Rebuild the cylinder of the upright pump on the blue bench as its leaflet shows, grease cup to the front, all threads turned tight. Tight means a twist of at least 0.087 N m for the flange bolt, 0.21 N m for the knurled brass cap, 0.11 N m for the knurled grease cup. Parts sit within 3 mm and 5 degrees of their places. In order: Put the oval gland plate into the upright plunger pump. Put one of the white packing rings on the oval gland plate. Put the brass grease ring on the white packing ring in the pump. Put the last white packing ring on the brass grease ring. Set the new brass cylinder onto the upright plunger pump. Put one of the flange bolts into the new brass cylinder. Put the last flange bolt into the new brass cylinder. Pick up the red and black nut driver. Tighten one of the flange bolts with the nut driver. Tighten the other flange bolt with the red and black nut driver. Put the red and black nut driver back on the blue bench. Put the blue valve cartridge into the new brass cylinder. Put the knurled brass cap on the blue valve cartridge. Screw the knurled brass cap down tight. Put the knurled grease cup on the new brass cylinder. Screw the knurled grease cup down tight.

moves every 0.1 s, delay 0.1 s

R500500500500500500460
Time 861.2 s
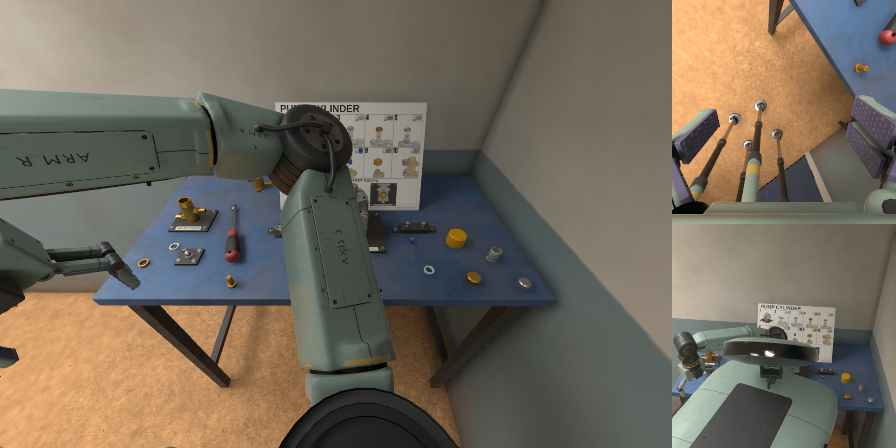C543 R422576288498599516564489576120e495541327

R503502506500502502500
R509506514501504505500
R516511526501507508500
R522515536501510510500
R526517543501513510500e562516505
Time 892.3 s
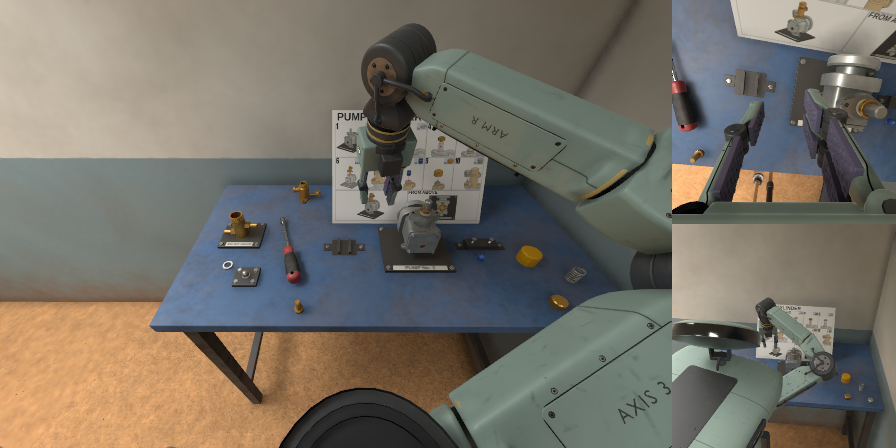C543 R522578354503596527598492518040e586543279

R441520490502480499500
R441522489501480499500
R442523489500480499500e481517543
R442524489500480500500e478524547
R442526489500480500500e473516542
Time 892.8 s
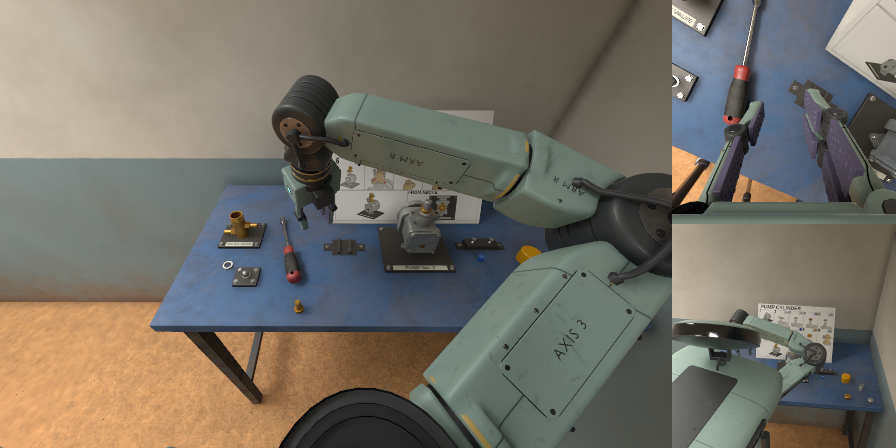C543 R490589348495595530584488553040e578546296

R442525489501480500500e469508536
R442524489501480500500e466506534
R444524489501481500500e463506532
R448523490502482500500e464506528
R451522491502483501500e465508525
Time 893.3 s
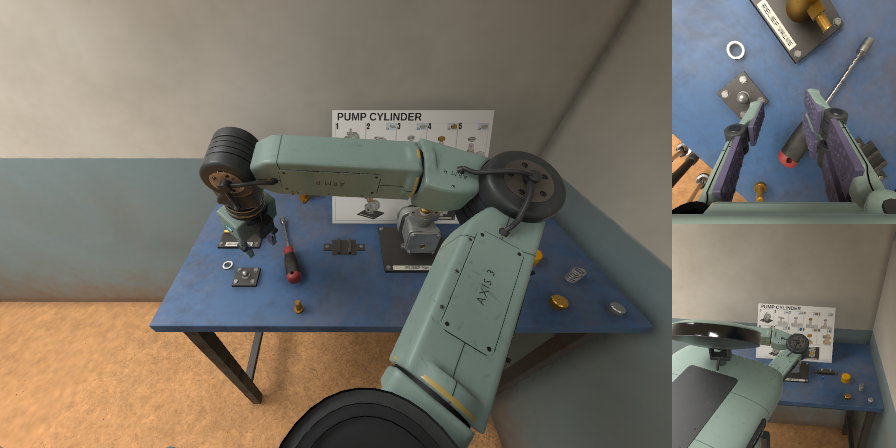C543 R459603342486595528559486580040e560551317

R463516493502488501500e473507518
R476511496501492501500
R489505498
R497502500
R500500500501500500500
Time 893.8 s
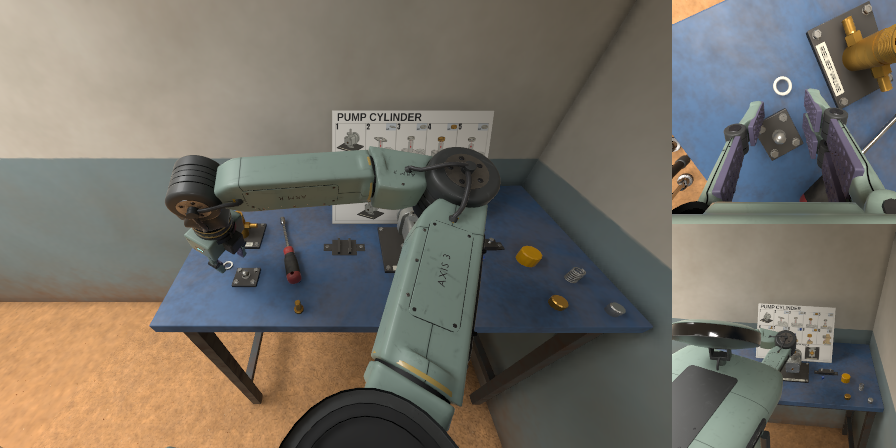C543 R445610339481594527545484588040e547554325

hold
R499500501499499499500
R495505505493494493500
R490510509487489488500
R487515511484486486500
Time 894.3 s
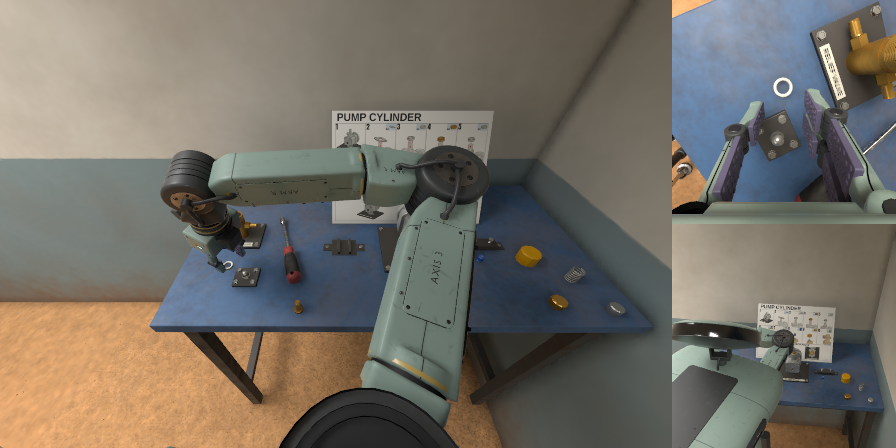C543 R443611340486597520538487592040e544554327

R489516510485487487500
R492517506490491492500
R496515502497497497500
R500510501500499499500
hold
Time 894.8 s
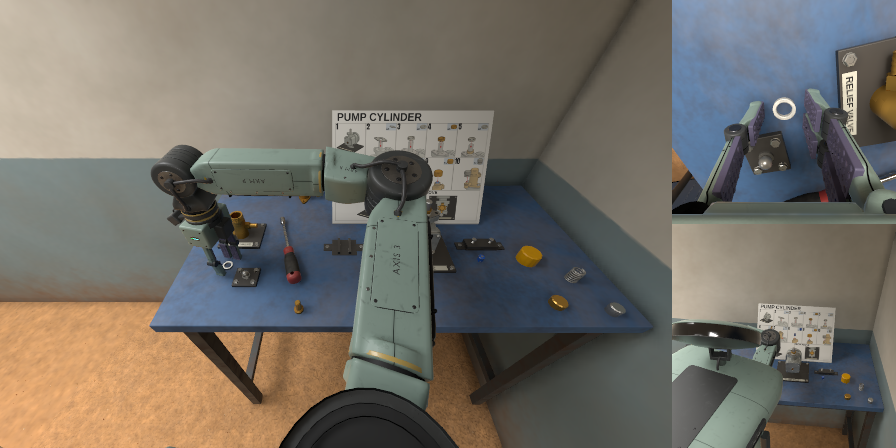C543 R439619343500600500522500598040e529559333

hold
hold
R500500500500500500478
hold
hold
hold
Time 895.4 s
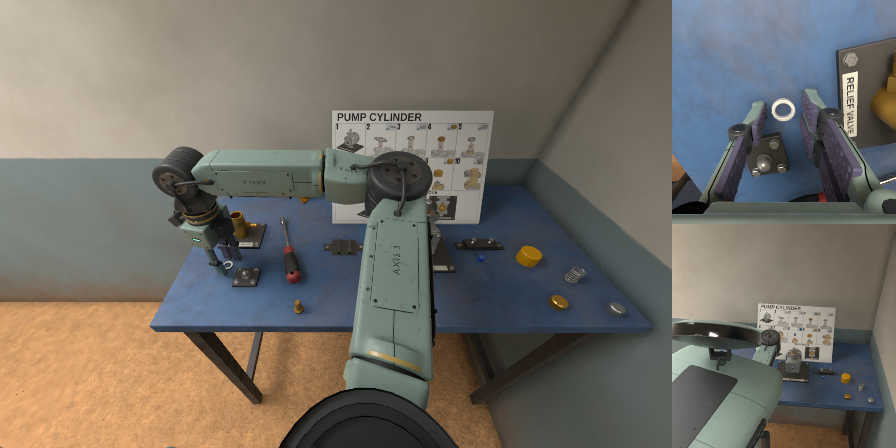C543 R439620344500600500521500598032e529560333

hold
hold
hold
R500500500500500500494
hold
hold
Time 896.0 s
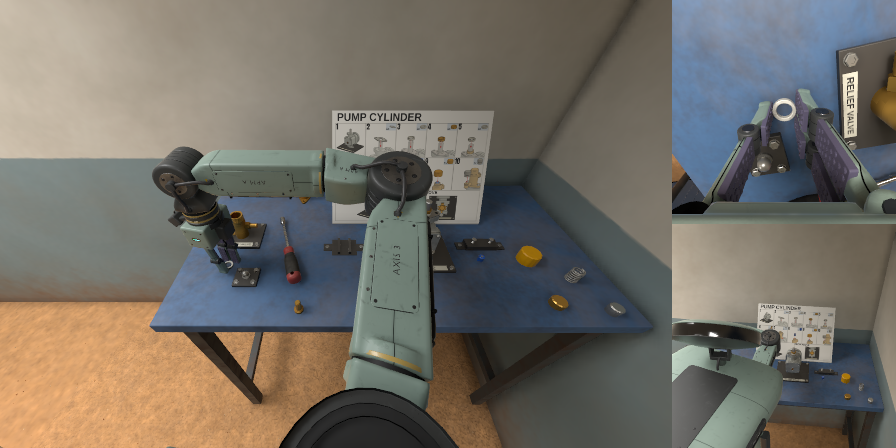C543 R439620344500600500521500598022e529560333

hold
hold
R503489500
R508478501502500501500
R524473503507500503500
R541474506511500504500
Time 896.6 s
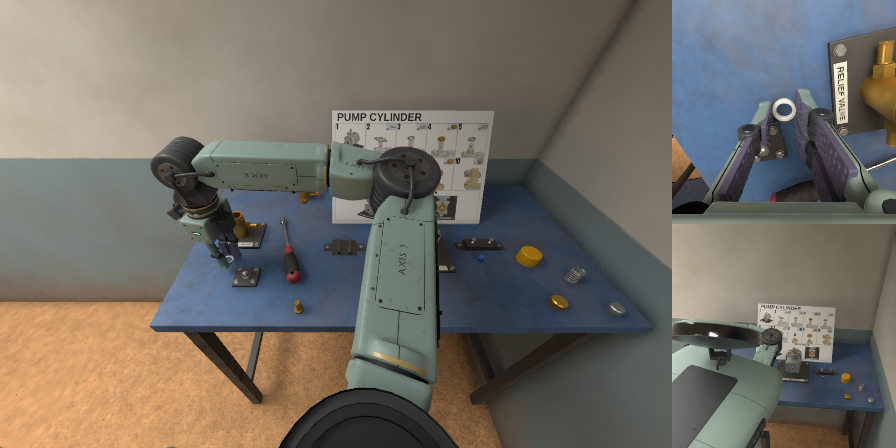C543 R442613344499600503521497598022e531557332

R551476507512501505500e558493474
R554476507512501504500
R556476508510500502500
R557476508508500500500
R556477507506501498500
